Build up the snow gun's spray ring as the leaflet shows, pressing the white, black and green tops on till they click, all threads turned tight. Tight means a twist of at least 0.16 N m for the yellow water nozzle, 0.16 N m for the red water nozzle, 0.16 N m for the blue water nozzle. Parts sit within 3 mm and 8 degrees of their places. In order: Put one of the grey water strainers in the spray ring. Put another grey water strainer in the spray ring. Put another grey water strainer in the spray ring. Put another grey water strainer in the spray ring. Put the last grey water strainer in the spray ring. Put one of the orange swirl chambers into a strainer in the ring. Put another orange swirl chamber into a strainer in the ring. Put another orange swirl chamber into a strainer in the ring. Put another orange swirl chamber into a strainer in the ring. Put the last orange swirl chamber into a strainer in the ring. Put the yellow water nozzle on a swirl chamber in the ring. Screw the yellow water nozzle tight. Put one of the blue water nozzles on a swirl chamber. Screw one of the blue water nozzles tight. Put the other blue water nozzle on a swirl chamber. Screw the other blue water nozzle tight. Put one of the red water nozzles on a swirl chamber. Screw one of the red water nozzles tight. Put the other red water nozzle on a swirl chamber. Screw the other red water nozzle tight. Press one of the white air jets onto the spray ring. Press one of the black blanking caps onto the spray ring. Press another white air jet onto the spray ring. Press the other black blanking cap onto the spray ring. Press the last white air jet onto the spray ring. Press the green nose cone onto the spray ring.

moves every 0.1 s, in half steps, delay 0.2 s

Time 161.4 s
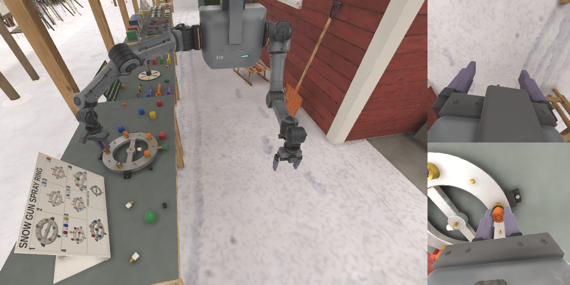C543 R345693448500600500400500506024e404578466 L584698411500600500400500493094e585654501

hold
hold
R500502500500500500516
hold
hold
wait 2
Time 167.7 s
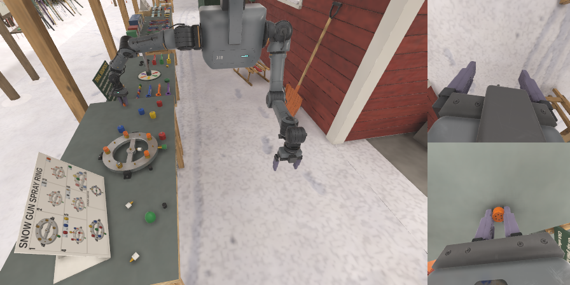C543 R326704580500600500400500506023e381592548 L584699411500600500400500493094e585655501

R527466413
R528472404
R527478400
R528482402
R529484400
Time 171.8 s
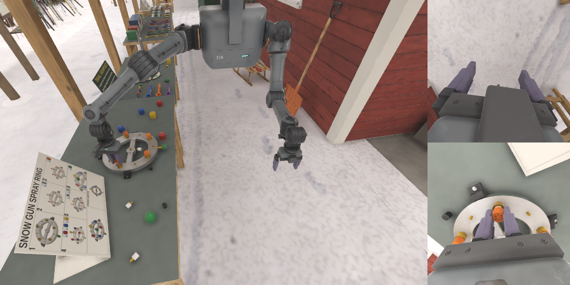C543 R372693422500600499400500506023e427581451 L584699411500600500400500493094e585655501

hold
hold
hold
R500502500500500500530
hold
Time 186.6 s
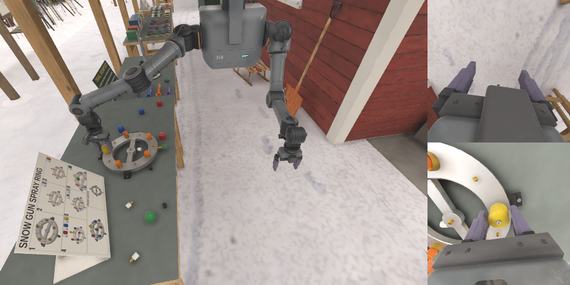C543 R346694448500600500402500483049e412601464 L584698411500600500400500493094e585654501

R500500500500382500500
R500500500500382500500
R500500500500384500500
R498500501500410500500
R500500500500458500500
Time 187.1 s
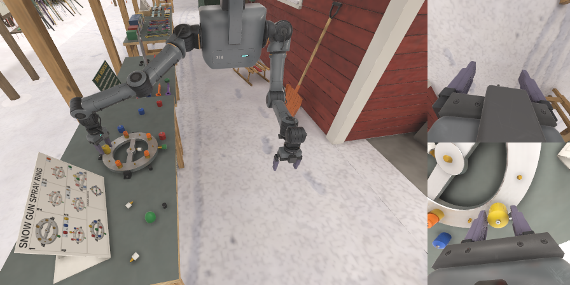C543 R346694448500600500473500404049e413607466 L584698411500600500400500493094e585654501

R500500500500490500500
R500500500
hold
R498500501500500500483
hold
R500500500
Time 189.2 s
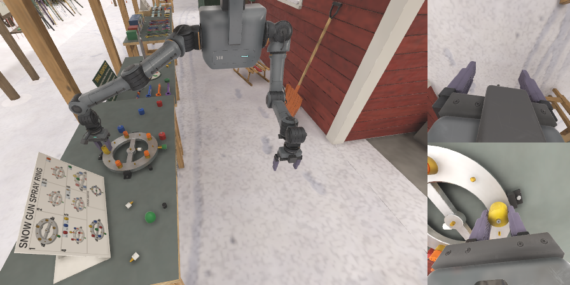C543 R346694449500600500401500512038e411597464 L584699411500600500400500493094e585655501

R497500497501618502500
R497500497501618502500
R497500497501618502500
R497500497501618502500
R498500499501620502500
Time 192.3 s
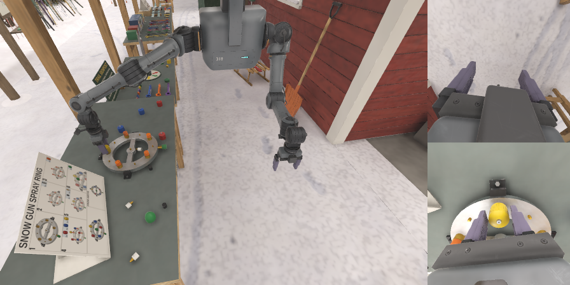C543 R345694448500600500462500592049e410591463 L584698411500600500400500493094e585656501

R498500501500384500500
R500500500500382500500
R500500500499382498500
R500500500499384498500
R498500501500384500500
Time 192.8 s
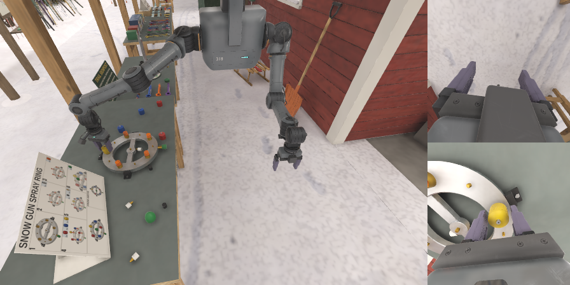C543 R346694448500600500400500505049e412600463 L584698411500600500400500493094e585656501

R500500500500382500500
R502500499500382500500
R500500500500384500500
R500500500500384500500
R500500500500390500500
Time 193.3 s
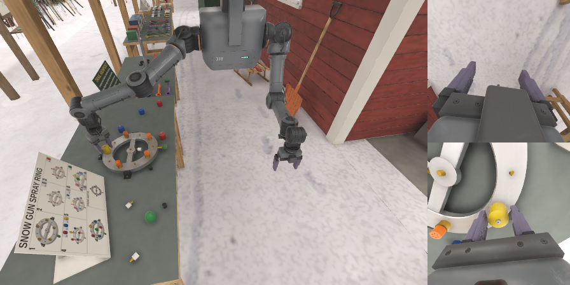C543 R346694448500600500452500412049e413607465 L584698411500600500400500493094e585656501

R500500500500432500500
hold
R500500500500498500500
hold
R500500500500500500483
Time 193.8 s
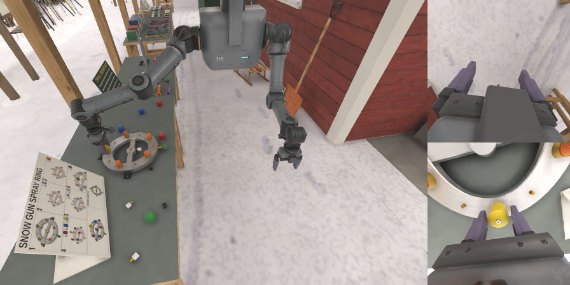C543 R346694448500600500514500401049e414610466 L584698411500600500400500493094e585656501

hold
hold
hold
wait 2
R499500498500508500500e495486497
R499500498500550500500e494478495
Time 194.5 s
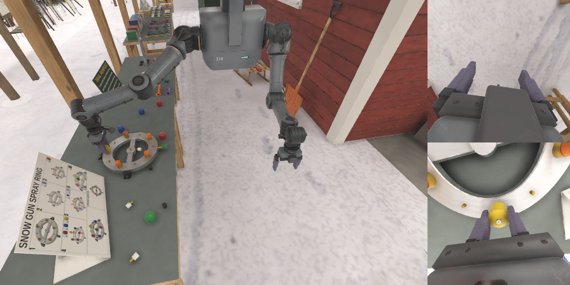C543 R346694448500600500514500401038e414610466 L584699411500600500400500493094e585656501

R499500498500594500500
R499500498500614500500
R499500498500618500500
R499500498500620500500
R499500498500620500500
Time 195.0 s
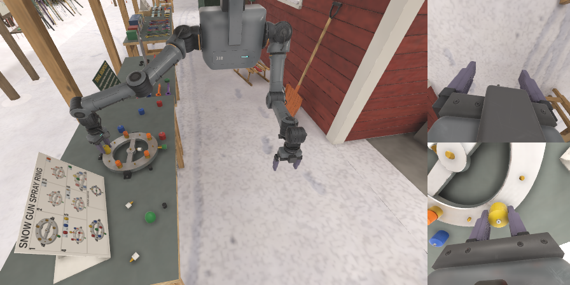C543 R346694448500600500456500410038e413606465 L584699411500600500400500493094e585655501

R499500498498618501500
R499500498498618501500
R499500498500618500500
R499500498501618502500e492466494
R499500498501618502500
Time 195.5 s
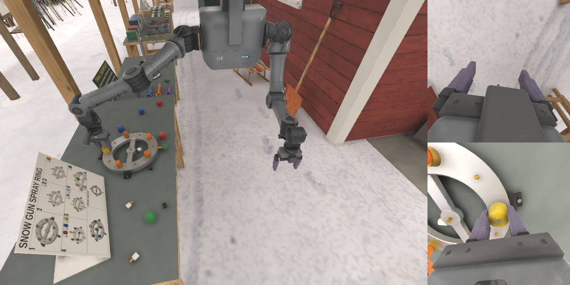C543 R346694448500600500400500501038e412600464 L584699411500600500400500493094e585655501

R499500498501618502500
R498500499501618502500
R498500499501618502500
R498500499501618502500
R498500499501618502500
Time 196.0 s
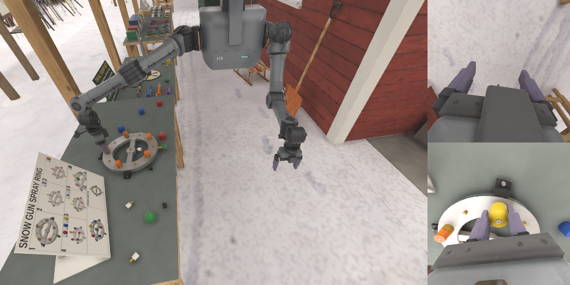C543 R346694448501600500457500590038e409591463 L584698411500600500400500493094e585656501

R498500499501618502500
R498500499501618502500
R499500498501618502500
R499500498500610500500
R500500500500568500500e492488507
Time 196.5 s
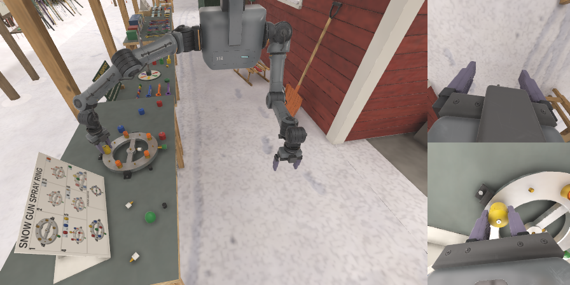C543 R346695448500600500563500578038e405581465 L584699411500600500400500493094e585656501

hold
hold
R499500498500500500500
hold
R500500500500500500511
hold
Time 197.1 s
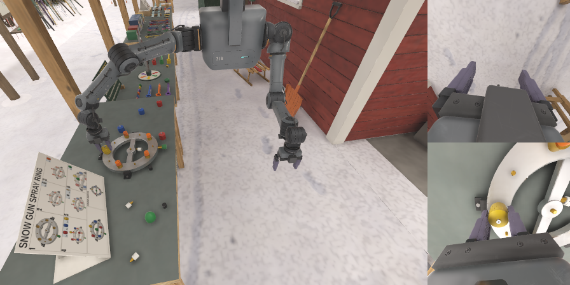C543 R346695448500600500594500535038e404578467 L584698411500600500400500493094e585656501

hold
hold
hold
hold
R500500500500492500500
R498500501500450500500e513526488
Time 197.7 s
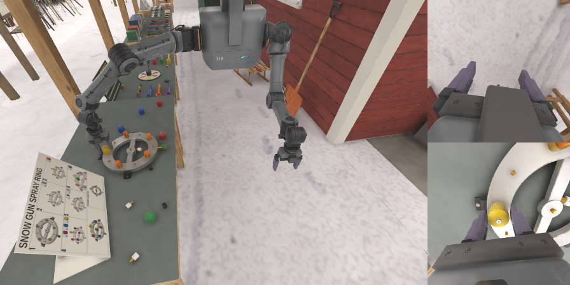C543 R346695448500600500594500535049e404578467 L584698411500600500400500493094e585656501

R498500501500406500500
R502500499500388500500
R502500499500384500500
R500500500499382498500
R500500500499382498500
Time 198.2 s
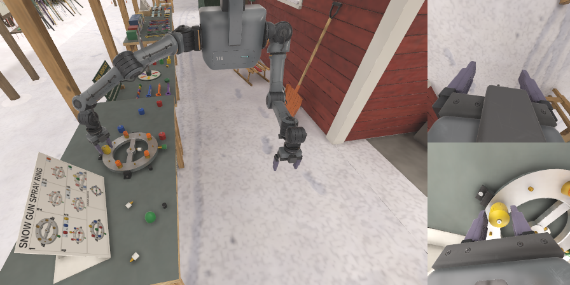C543 R346694448499600500538500592049e408586464 L584698411500600500400500493094e585655501

R500500500500384500500
R500500500500384500500
R500500500500384500500
R498500501500384500500
R500500500500382500500
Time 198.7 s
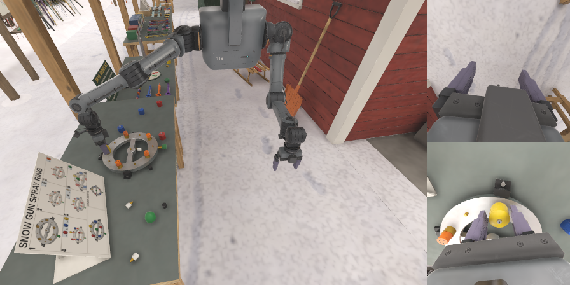C543 R346694448500600500442500581049e410594463 L584698411500600500400500493094e585655501

R500500500499382498500
R500502500499384498500
R498500501500384500500
R500500500500382500500
R502500499500382500500
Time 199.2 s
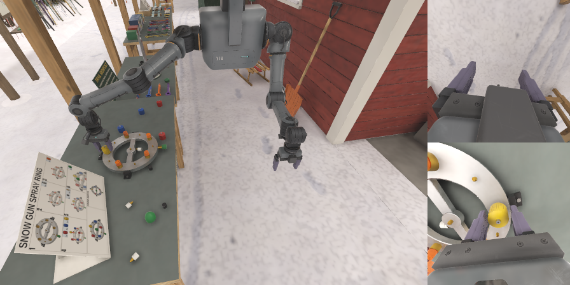C543 R345695448500600500401500483049e412602464 L584699411500600500400500493094e585655501

R500500500500382500500
R500500500500382500500
R500500500500384500500
R500500500500392500500
R500500500500432500500
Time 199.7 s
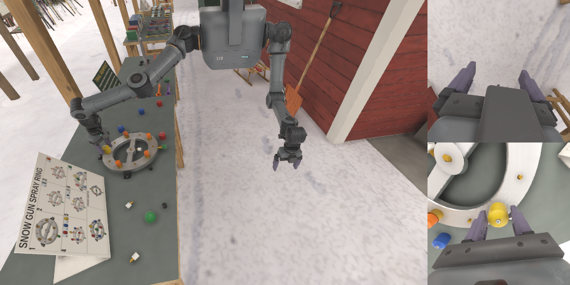C543 R346694448500600500473500404049e413608466 L584698411500600500400500493094e585655501

hold
hold
R498500501500500500500
hold
R500500500500500500483
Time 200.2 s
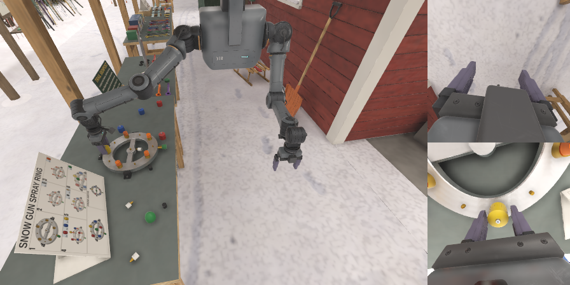C543 R346694448500600500513500401049e414610466 L584698411500600500400500493094e585655501

hold
hold
hold
R499500498500500500500
hold
R499500498500508500494e497490497
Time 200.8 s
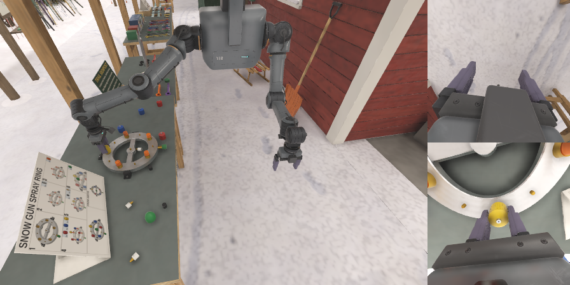C543 R346694448500600500514500401038e414610467 L584699411500600500400500493094e585655501

R499500498500546500500e494466487
R499500498500588500500e491450484
R499500498500606500500
R499500498500610500500
R499500498500612500500e491468496
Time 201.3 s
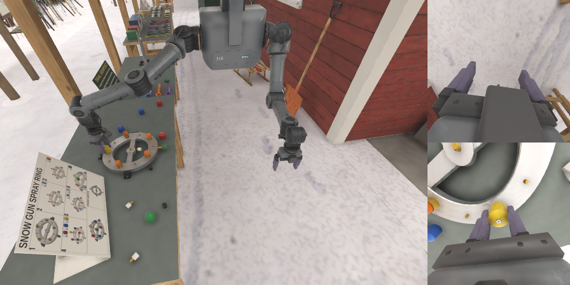C543 R346694448500600500470500405038e413604464 L584699411500600500400500493094e585656501

R499500498500610500500
R499500498498610501500
R499500498498612501500
R499500498500612500500
R499500498501610502500
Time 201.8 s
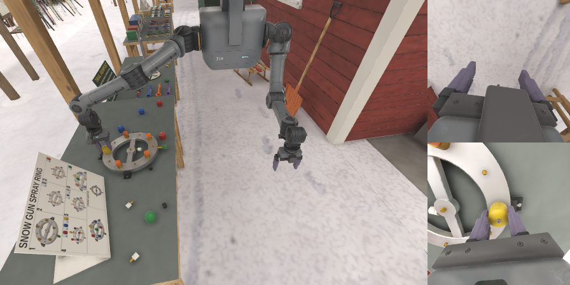C543 R346695448500600500402500478038e411596463 L584699411500600500400500493094e585656501

R499500498501610502500
R499500496499610502500
R499500498501610502500
R498500499501610502500
R498500499501610502500
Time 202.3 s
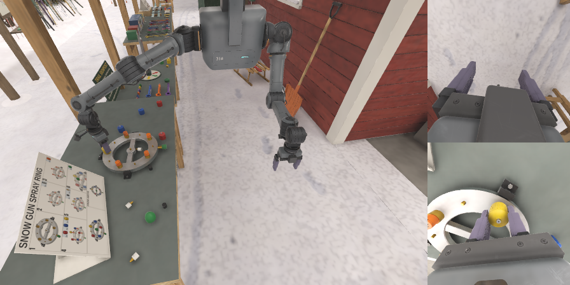C543 R346695448501600500432500573038e408588464 L584699411500600500400500493094e585656501

R498500499501610502500
R499500498501610502500e494484502
R499500498501610502500e501498498
R498500499501610502500e503504497
R498500499500608500500e501502502
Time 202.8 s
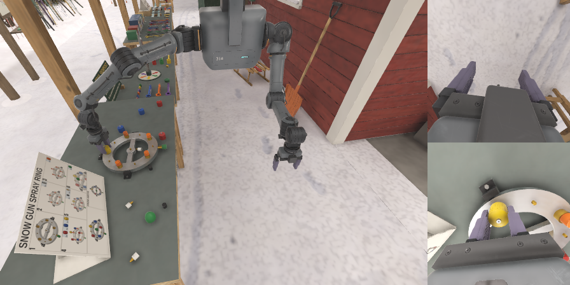C543 R346695448500600500529500596038e405581466 L584699411500600500400500493094e585656501

R498500501500592500500
R500500500502574501500
R500500500502550499500
R500500500500526500500
hold
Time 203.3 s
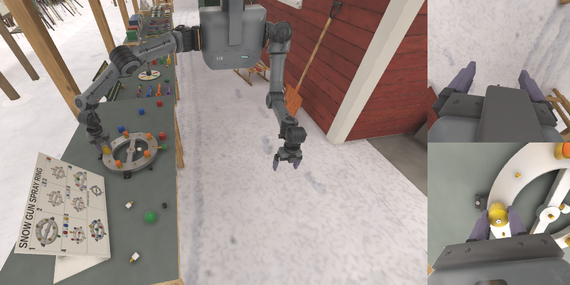C543 R346695448500600500591500542038e405579466 L584698411500600500400500493094e585656501

hold
R500500500500504500516
hold
R500500500500502500500
hold
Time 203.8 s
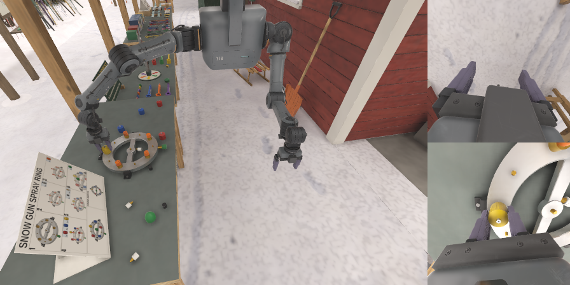C543 R346695448500600500593500536038e404579467 L584698411500600500400500493094e585656501

hold
hold
R500496500
R500476500
R500452500
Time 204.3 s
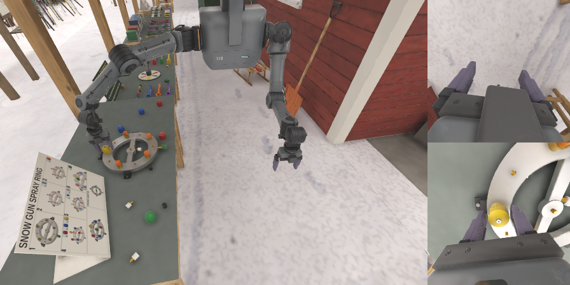C543 R346695448500600500594500535054e404579467 L584698411500600500400500493094e585656501

R498426501
R498418509500496500500e520442490
R500448544500482500500
R501490583502464499500
R501516602502450499500
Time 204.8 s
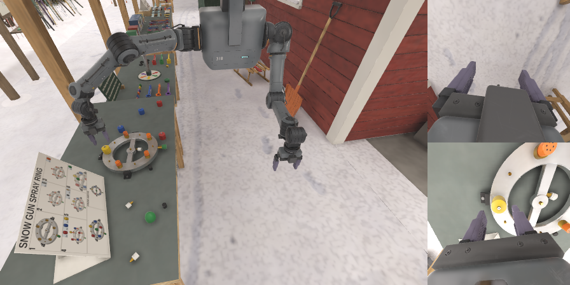C543 R345678450499600499592501538054e407567465 L583699411500600500400500493094e585656501

R499522604499442498500
R499522602499440498500
R498522601500440500500
R500524600500440500500
R500524600500440500500
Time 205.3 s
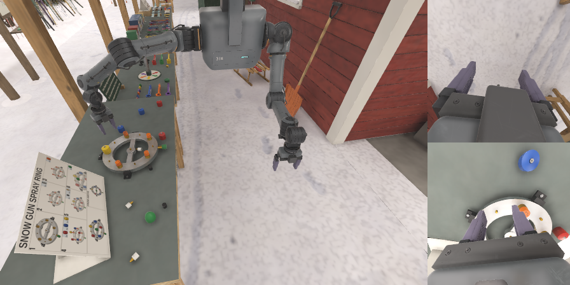C543 R345683477500600500562500578054e406571465 L583698411500600500400500493094e585656501

R498524594500440500500
R499524582500442500500
R499530554500452500500
R499534525500464500500
R500522508500480500500
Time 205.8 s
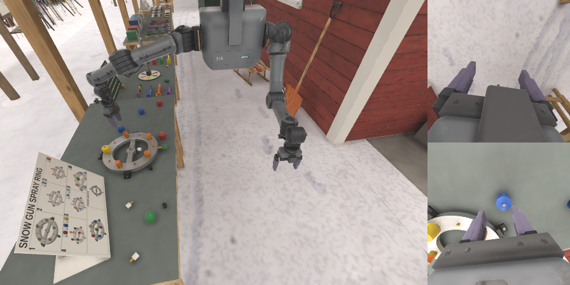C543 R345689502500600500512500599054e401583470 L584699411500600500400500493094e585656501

hold
hold
R499514498 Le501488502
R499528498
R501538498
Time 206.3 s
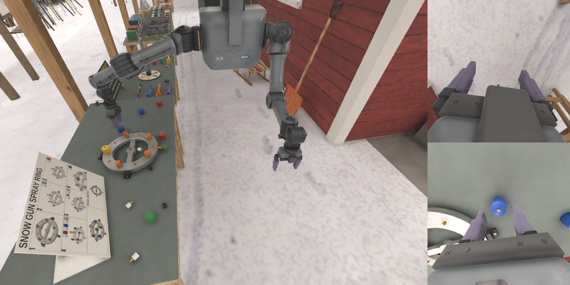C543 R345694504500600500499500600054e399587472 L583698411500600500400500493094e585655501

R500540500
R500532500
R500520500
R500510500
hold
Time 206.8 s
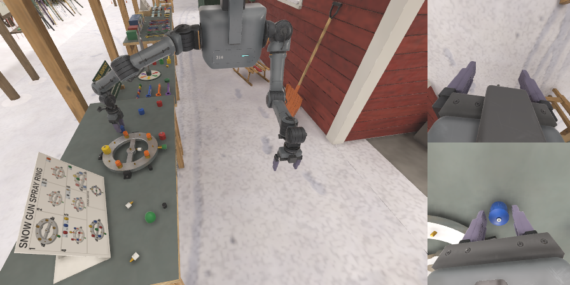C543 R345703504500600500499500600054e398592475 L584699411500600500400500493094e585654501

R500500500
hold
R500500500500500500479
R500500500
hold
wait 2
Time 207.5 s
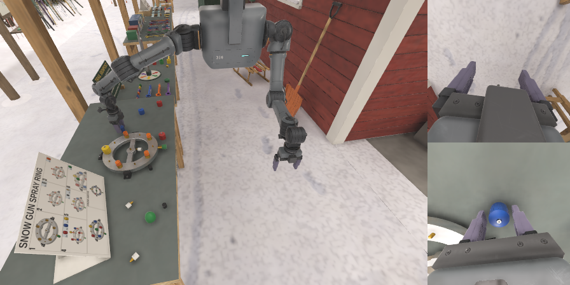C543 R345704504500600500499500600053e398592475 L584698411500600500400500493094e585654501

hold
R500496500500498500500
R501476498500494500500
R501456498500482500500
R504452493500450500500
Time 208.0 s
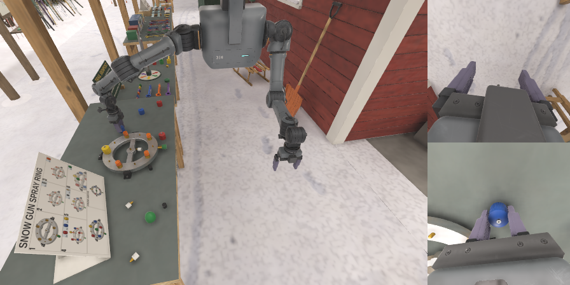C543 R345703504500600500499500600038e398592475 L584699411500600500400500493094e585654501

R506456492500418500500
R509462489500406500500
R512466484500402500500
R515472481502402499500e522496477
R517476478499402498500e515472481
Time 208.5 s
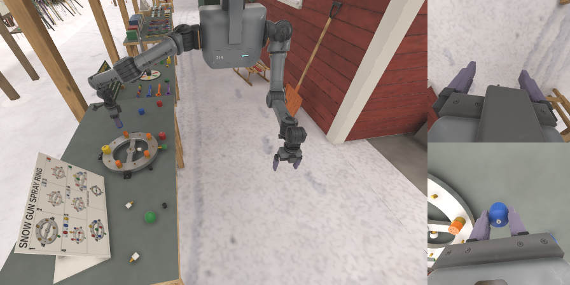C543 R346692502499600500447500585038e404591469 L584699411500600500400500493094e585654501

R517478474499402498500e515466481
R519482474500402500500e521480479
R521488471500402500500e525482478
R523490470500402500500e527492478
R523492470502404499500e524492481
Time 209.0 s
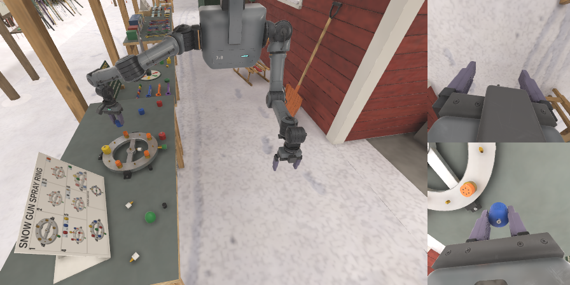C543 R351685495500600500400500498038e411586462 L584698411500600500400500493094e585654501

R523494470501402498500e524496483
R521496471499402498500e521490486
R520498475500402500500e524498483 Le498504501
R518498476500402500500e523498485
R518500476500402500500e519502488
